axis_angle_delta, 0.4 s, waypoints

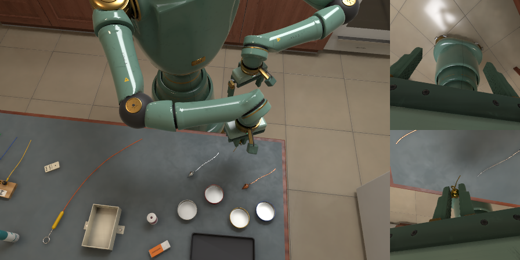R 512 -49 879, 0 0 -100, -19 -98 0, 14. L 338 90 853, 0 1 -100, -1 -100 -1, 110. Camera 771 -360 1683, -40 23 -89, 48 88 1

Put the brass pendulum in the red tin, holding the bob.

right position: 3.0 -4.3 3.3; rotation: -0.49 0.85 -0.17 0.2; gripper: 0.0
left position: 0.0 0.0 0.0
